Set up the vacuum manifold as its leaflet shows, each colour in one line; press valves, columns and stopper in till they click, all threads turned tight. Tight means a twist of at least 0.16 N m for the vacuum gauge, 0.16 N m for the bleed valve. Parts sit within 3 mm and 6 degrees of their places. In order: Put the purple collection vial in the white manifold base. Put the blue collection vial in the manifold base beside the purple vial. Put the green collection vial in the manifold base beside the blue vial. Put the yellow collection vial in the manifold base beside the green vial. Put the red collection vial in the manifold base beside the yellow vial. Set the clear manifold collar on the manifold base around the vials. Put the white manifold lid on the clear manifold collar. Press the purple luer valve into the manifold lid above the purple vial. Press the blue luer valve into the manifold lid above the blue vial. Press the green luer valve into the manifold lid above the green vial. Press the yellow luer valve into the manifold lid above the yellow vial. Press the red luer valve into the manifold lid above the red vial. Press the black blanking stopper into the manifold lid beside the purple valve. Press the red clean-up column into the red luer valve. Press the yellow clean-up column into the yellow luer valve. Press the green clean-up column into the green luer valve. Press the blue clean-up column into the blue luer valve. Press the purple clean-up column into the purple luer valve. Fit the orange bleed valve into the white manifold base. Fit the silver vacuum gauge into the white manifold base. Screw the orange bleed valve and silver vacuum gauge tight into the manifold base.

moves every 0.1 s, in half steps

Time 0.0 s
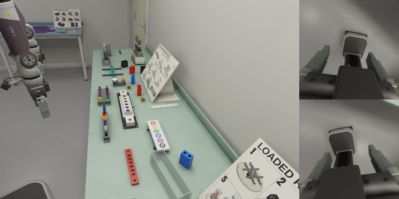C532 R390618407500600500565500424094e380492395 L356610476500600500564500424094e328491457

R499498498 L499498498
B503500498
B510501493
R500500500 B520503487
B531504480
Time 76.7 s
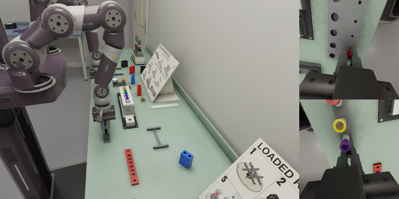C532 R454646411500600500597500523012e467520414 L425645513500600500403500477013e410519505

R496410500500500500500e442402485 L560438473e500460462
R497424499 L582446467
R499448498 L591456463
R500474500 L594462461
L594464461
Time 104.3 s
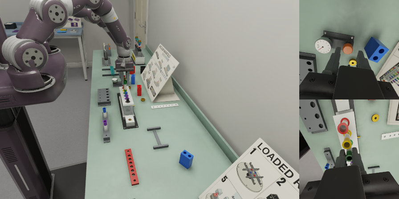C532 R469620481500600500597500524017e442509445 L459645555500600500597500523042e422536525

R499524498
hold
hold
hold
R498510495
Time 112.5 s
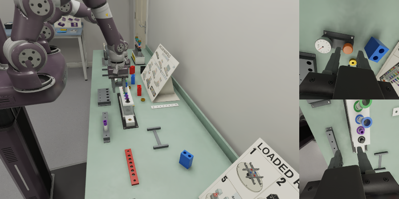C532 R463619452500600500597500523039e440499431 L459645555500600500597500523042e422536525

R464544407
R462544407
R462544407
R464544407
R466544412
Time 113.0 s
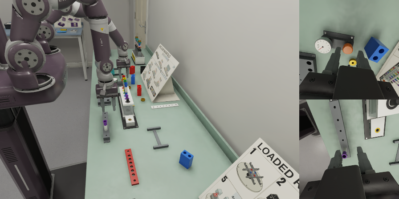C532 R454631427500600500597500523039e446503423 L459645555500600500597500523042e422536525

R474538433e538532476 Le500504500
R484528459e528528485
R491516480e515516493
Re504506498
hold
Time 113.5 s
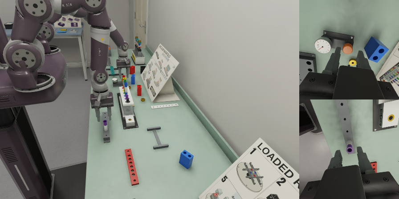C532 R451636419500600500597500523039e452509419 L459645555500600500597500523042e422536525

hold
R499518498 L497512499
R502536499 L495526498
R503540501 L495528498
R500532500 L496522500
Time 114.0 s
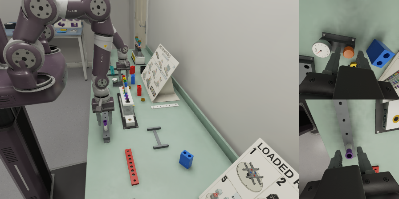C532 R452643420499600500597501523039e455515420 L459650555500600500597500523042e422539526

R497518499 L497510499
L497502497
hold
R499498498502500499460 L499498498500500500460
L499498498500500500460
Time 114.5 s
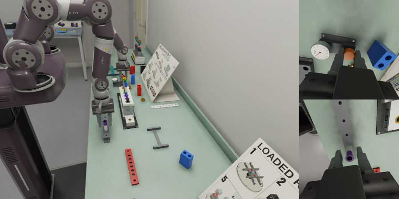C532 R452645420500600500597500523022e456518421 L458651555500600500597500523026e423541526

R499498498500500500500 L499498498500500500473
hold
R499494498 L497492499
R499470498 L497466499
R501444502 L495440494
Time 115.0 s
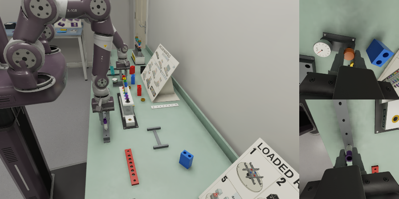C532 R452640420500600500597500523017e455515420 L458646555500600500597500523026e422538526

R512434525 L474436472
R523436551 L448444449
R532446569 L435458435
R538454577 L431472430
R538460579500500500500 L431488430
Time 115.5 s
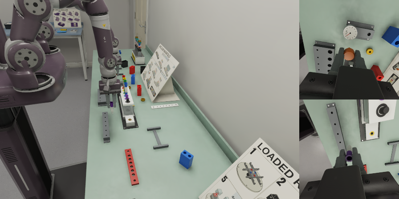C532 R459626436500600500597500523017e445501424 L444635540501600500597499522026e414520518

R540460583 L432496432
R539460581 L444502444
R538462579 L461502463
R538464579 L479502479
R536470574
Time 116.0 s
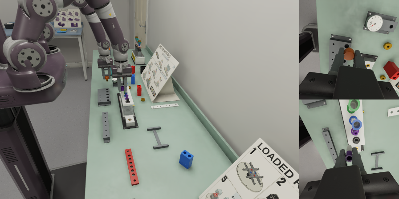C532 R470616458500600500597500523017e442500432 L434635529500600500597500523026e409515512

R528486556
R517502536
R507504516
hold
hold
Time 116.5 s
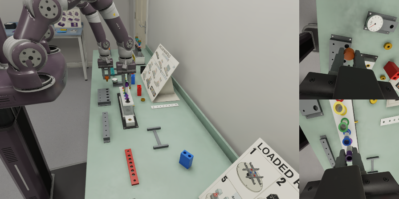C532 R473616466500600500597500523017e443502436 L434636530500600500597500523026e409515512

hold
R497510497
R497520497
R499514498
hold
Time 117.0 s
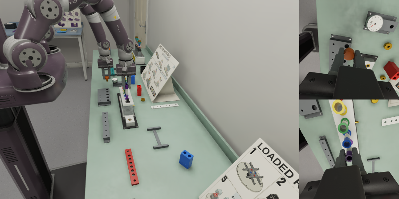C532 R473619466500600500597500523017e444504436 L434636530500600500597500523026e409515512

hold
hold
hold
R499516498
R499532498
R498524496
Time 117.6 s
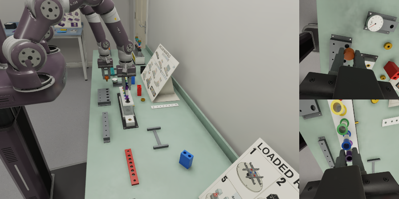C532 R473620466500600500597500523017e445506437 L433635529500600500597500522026e409515512

hold
hold
hold
R496510495
R496502495498500501522
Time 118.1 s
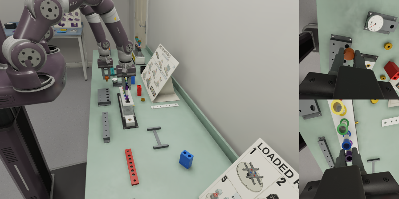C532 R473620466501600501597499523018e445506437 L434636530500600500597500522026e409515512

R496500495
hold
hold
R498490496 L498498492
R499464498 L505500467
